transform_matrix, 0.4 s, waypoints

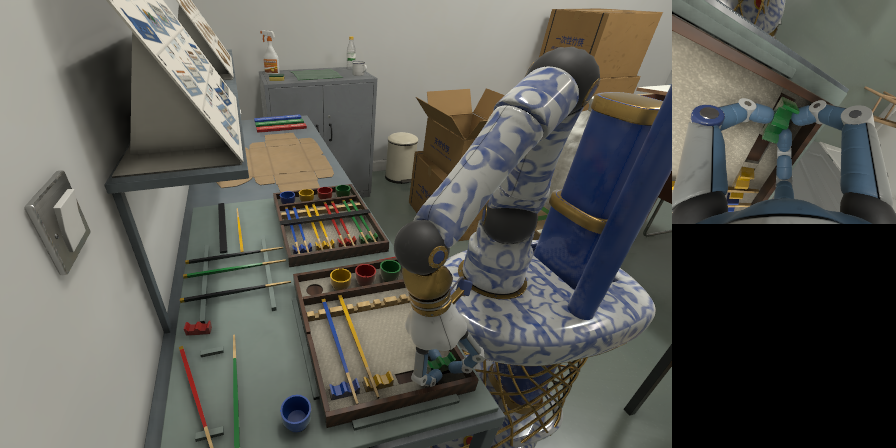R 335 244 28, -22 14 -97, 2 99 13, 21, tips 0 -21 132, 15 9 131, -15 9 132. Base. Camera 606 573 569, -21 -81 -54, -97 26 0
matrix: -0.975 0.024 -0.222 0.335 -0.007 0.991 0.137 0.244 0.223 0.135 -0.965 0.028; gripper: 0.021; thumb: 0.000 -0.021 0.132; index: 0.015 0.009 0.131; middle: -0.015 0.009 0.132
base: 0.000 0.000 0.000

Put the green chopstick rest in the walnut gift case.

gripper: 0.028; thumb: 0.000 -0.025 0.133; index: 0.019 0.011 0.131; middle: -0.019 0.011 0.132
